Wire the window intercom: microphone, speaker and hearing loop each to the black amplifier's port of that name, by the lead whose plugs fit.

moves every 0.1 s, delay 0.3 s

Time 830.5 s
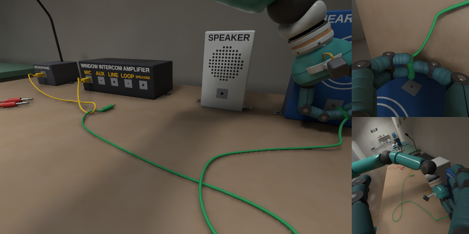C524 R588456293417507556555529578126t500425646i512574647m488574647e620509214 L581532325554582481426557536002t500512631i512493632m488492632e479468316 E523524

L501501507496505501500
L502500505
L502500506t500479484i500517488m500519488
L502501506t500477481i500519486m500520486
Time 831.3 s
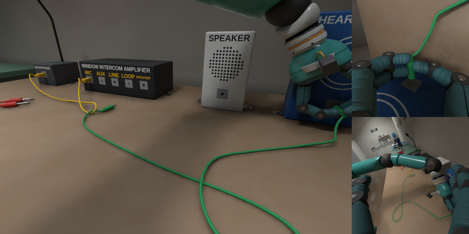C524 R588456293417507556555529578126t500425646i512574647m488574647e620509214 L582532328552582475428558538003t500512631i512492632m488492632e484472314 E523524

L502500507
L503500509
L503500512
L504499514
L504499516
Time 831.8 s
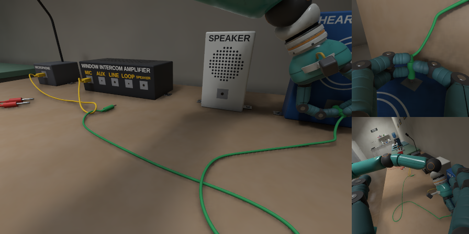C524 R588456293417507556555529578126t500425646i512574647m488574647e620509214 L582532328553582476428558538003t500512631i512492632m488492632e484472314 E523524

L504499517
L503503501498503500500
L503504498
hold
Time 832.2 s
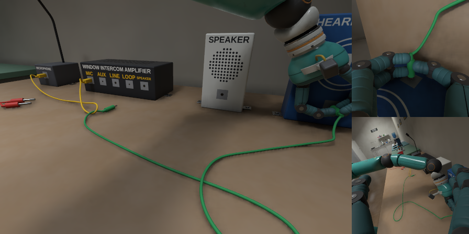C524 R588455293417506556555528578126t500425646i512574647m488574647e620509215 L583532331554582481426557536002t500511630i512492631m488492632e484472315 E523524

L503504497495503501500
hold
L502504497495503502500
L501504496
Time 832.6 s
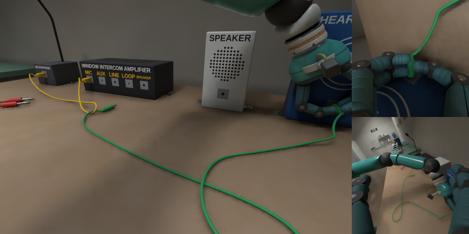C524 R588456293417507556555529578126t500425646i512574647m488574647e620509214 L583532330556581483427558537002t500512630i512492631m488491632e482470315 E523524

hold
L502504498
L503504500
L504504502
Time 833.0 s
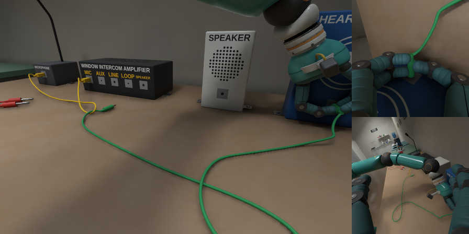C524 R588456293417507556555529578126t500425646i512574647m488574647e620509214 L582532330556581482427558537002t500512630i512493631m488491632e481470315 E523524

L505504503
L505503505
L505503507
hold
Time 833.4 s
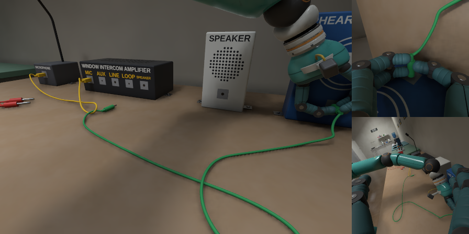C524 R588456293417507556555529578126t500425646i512574647m488574647e620509214 L583532331556581482427558537002t500512630i512493631m488492632e482471315 E523524

L506503508
hold
L503503503500500500500
hold
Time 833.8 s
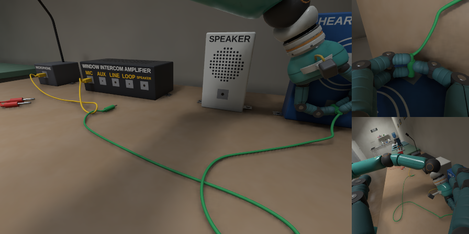C524 R588455293417507556555529578126t500425646i512574647m488574647e621509215 L583532331556581483427558536002t500512630i512493631m488492632e483472315 E523524

hold
L503503504498501501500
hold
hold
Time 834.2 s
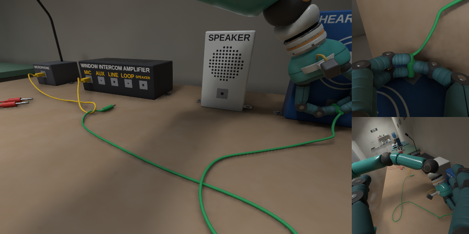C524 R588456293417507556555529578126t500425646i512574647m488574647e620508214 L582532330557581484427558536003t500511630i512492630m488491632e480470315 E523524

L504503506
L505503509
L505503511
L506503513
